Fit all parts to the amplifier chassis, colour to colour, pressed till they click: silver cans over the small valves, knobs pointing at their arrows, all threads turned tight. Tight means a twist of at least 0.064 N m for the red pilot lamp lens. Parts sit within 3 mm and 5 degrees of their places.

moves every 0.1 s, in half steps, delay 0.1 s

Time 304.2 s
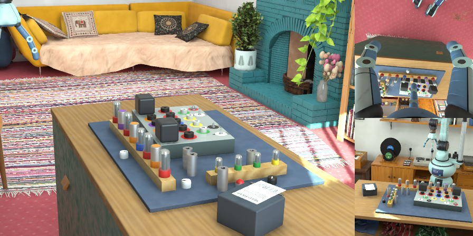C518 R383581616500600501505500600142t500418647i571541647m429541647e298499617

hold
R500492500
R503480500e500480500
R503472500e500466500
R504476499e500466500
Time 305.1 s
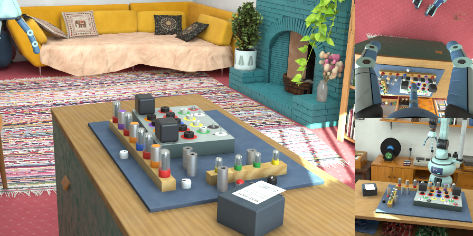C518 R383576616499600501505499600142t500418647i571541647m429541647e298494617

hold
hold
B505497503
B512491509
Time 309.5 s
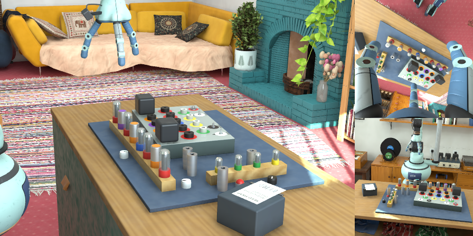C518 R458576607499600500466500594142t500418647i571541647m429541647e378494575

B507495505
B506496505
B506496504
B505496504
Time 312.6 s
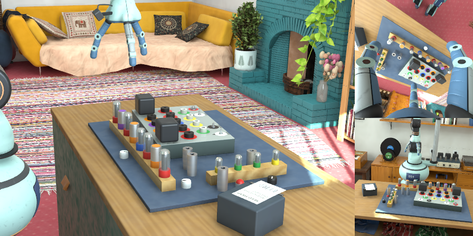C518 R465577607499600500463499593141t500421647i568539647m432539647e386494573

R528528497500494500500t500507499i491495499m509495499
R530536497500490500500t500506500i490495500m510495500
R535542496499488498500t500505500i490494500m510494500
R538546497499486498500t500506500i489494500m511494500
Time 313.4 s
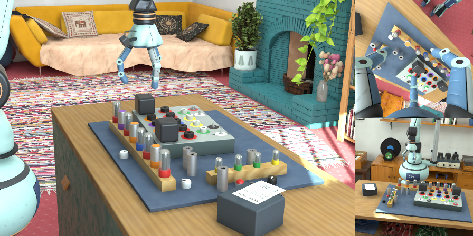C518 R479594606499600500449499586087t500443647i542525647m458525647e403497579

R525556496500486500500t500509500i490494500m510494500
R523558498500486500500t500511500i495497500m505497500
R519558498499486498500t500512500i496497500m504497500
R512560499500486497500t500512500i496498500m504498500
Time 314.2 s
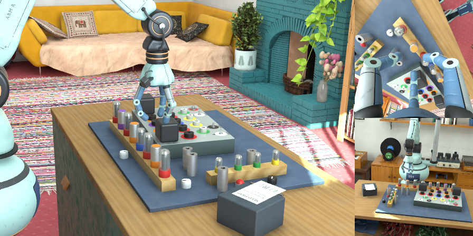C518 R487619605499600500432500574041t500467646i523513645m477513645e420503584

R500548500499492498500t500496502i511506504m489506504
R498536501t500495502
R500526500502498499500
R500518500
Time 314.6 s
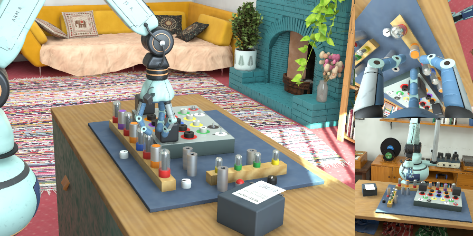C518 R487630605500600499428500569038t500471646i523513645m477513645e426506586

R500514500
R500510500
R500508500
hold
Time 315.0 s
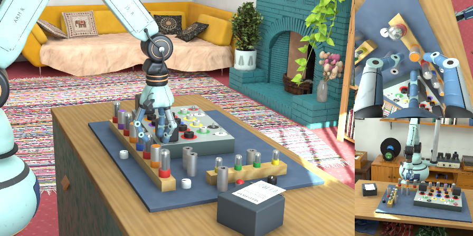C518 R487633605500600500428500569047t500468646i527516647m473516647e428507587

hold
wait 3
R498506497
R495516496498498501500
R496526498
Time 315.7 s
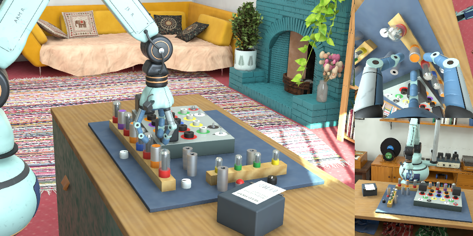C518 R486634605500600500428500569047t500468646i527516647m473516647e428508587

R500534500
R500532500
R500528500
R500520500
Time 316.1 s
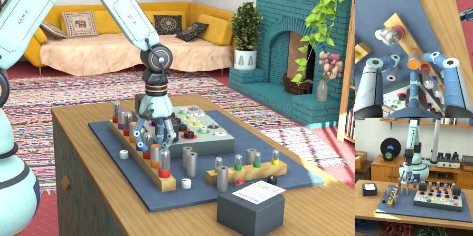C518 R486641604500600499427500568047t500468646i527516647m472516647e432510588

R500512500
hold
hold
R500500500
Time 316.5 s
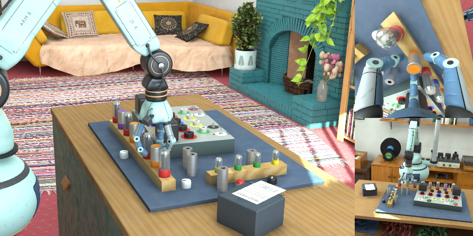C518 R486643604500600499427500568047t500468646i527516647m472516647e434512589

hold
Rt500505500i496498500m504498500
hold
Rt500505500i496498500m504498500
Rt500505500i496498500m504498500
Rt500504500i496498500m504498500
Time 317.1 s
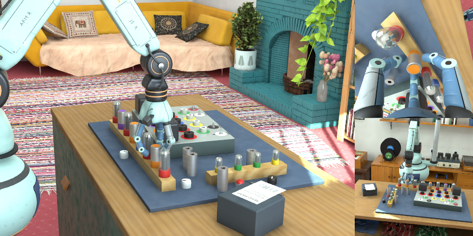C518 R486644604500600499427500568039t500473646i524514647m476514647e434512589

Rt500505500i496497500m504498500
Rt500505500i496497500m504497500
Rt500505500i496497500m504497500
Rt500501499i499499499m501499499
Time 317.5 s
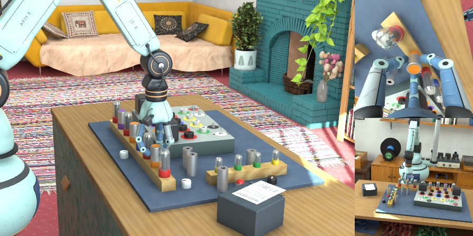C518 R486644604500600499427500568029t500479647i520511647m480512647e434512589

Rt500512495i484491492m516491492
Rt500523487i471484480m529483480
Rt500530481i464479471m536479471
R500496500i465480472
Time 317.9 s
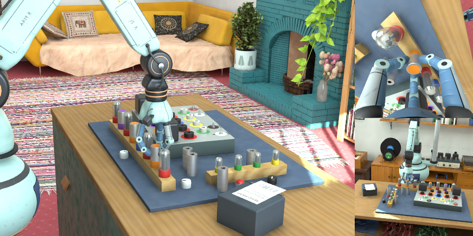C518 R486644604500600499427500568024t500481646i518510646m482511646e434512589

R500480500t500528482m535480472
R500458500t500527483m535479472
R498430504
R498412514
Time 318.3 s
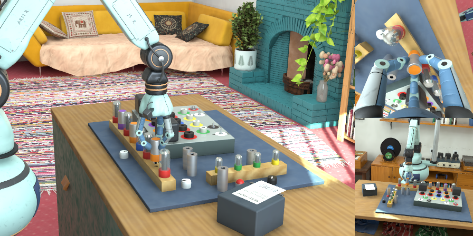C518 R486639604500600499427500568024t500482645i518511646m482511646e431510588

R502412539
R504426562501500502500
R504448582
R505466594
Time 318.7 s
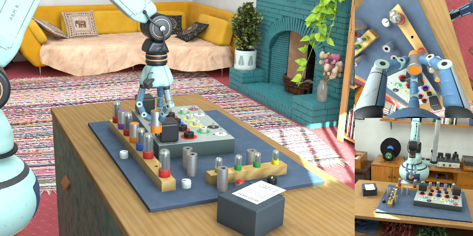C518 R486619615500600500427500568024t500482645i518511646m482511646e421504587

R505478601
R504488602502502499500
R505494604
R505498604
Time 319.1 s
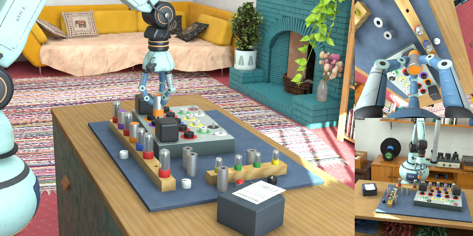C518 R487615637500600500428500569024t500482645i518511646m482511646e423507595

R504508602
R503518598
R505536586
R503552568503500500500
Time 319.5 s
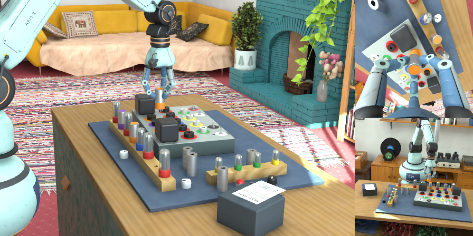C518 R488618659500600500428500569024t500482645i517511646m482511646e428514607

R502552539
R501542514
R501526502
R500516500
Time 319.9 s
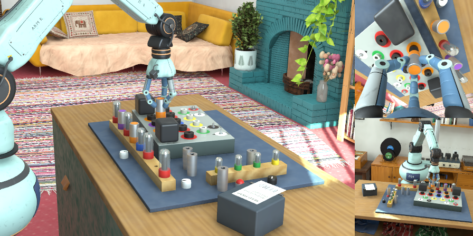C518 R488628667500600500428499569024t500482645i517511646m482511646e432521614

hold
hold
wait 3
R502502499
R503506498
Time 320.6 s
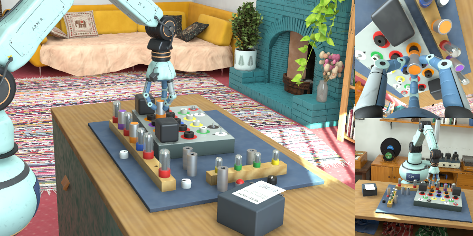C518 R488629667500600501428499569024t500482645i517511646m482511646e433522615

R503510498503500500500
R502512499
R500510500500500500500
R500510500
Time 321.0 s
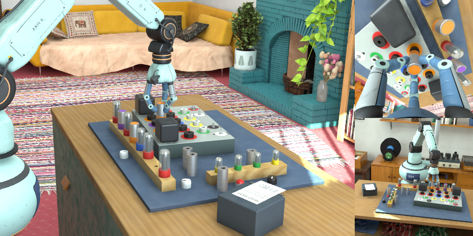C518 R488631666500600502428498569024t500482645i517511646m482511646e433522615

R501510502
R501510502
R500512500
R500514500
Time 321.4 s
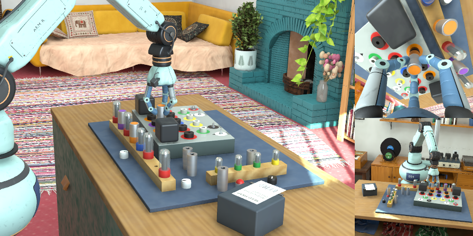C518 R488633666500600502428499569024t500482645i517511645m482511646e434523616

R500516500
R500518500
R500520500
R500524500
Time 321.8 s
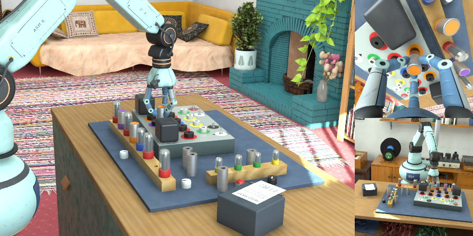C518 R488635667500600502428499569024t500482645i517510645m482511646e434524616

R500528500
R500530500
R500528500
R502532499
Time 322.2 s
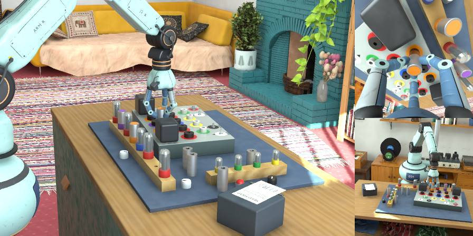C518 R488636667500600502428499569023t500482645i517511645m482511645e435525616

R504502502
R503502500
R503504500
hold
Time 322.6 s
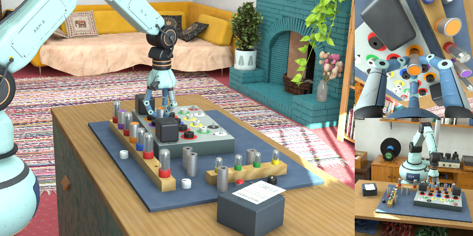C518 R488636667500600502428499569024t500482644i517511645m482511645e435525616

hold
hold
R500500500
R499498498
R502496499
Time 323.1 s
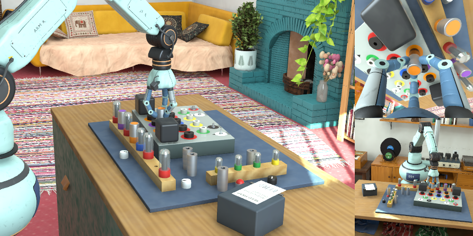C518 R488636667500600502428499569024t500482645i517511645m482511645e435525616

hold
hold
R500500500
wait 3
Rt500524487i470482479m531482479
Rt500510495i486492493m514492493
R502498499t500499500i501500500m499500500
Rt500497500i502501500m498501500
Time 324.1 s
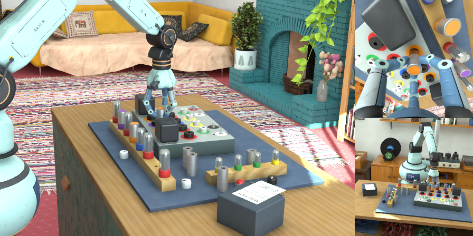C518 R488636667500600502428499569025t500481645i518511645m481511646e435524616

R500498500t500496500i503502500m497502500
Rt500490500i507504500m493504500
Rt500491501i509504500m493504500
Rt500493501i506503501m495503500
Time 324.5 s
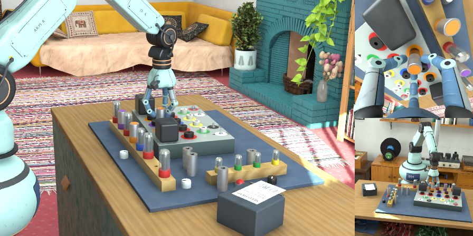C518 R488635667500600502428499569039t500473645i523514646m476514646e435524616

Rt500497501i503501501
hold
hold
R499484498
R499464498
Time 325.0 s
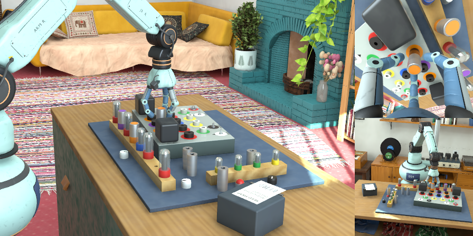C518 R488635667500600501428499569048t500469646i528516647m472516646e435524616

R491454494
R479454486
R457468472
R433492460497500500500
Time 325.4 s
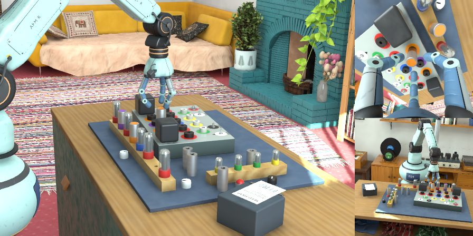C518 R485625664500600502428499569048t500469646i528516647m472516646e430519613

R422510453
R428524457
R449532468
R475532484
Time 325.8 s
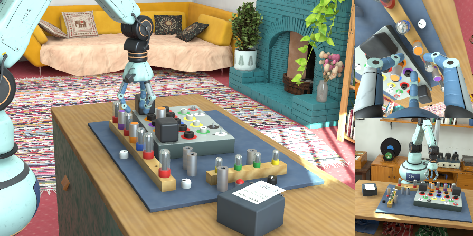C518 R469628655501600501428500569048t500469646i528516647m472516646e422510606

R490526493
R496516498
R500508500
hold
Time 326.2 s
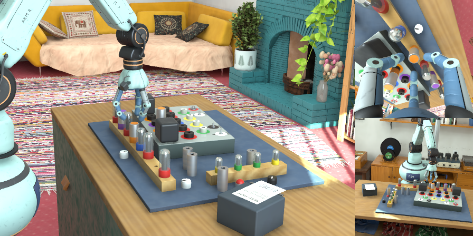C518 R467633653500600500428500569048t500469646i528516647m472516646e422511607

hold
R500500500
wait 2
R500508503
R500516503498500501500
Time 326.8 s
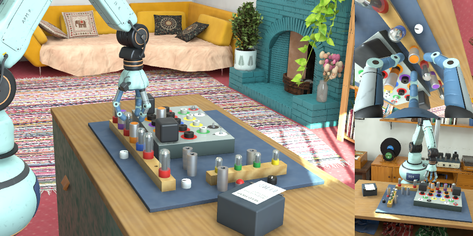C518 R467634653500600500428500569048t500469646i528516647m472516646e422511607

R501526502
R501532502
R500534500
R500528500
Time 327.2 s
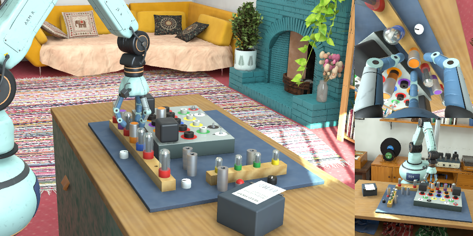C518 R467640654499600499428500569048t500469646i528516647m472516646e425513610

R500520500
R500514500
hold
hold
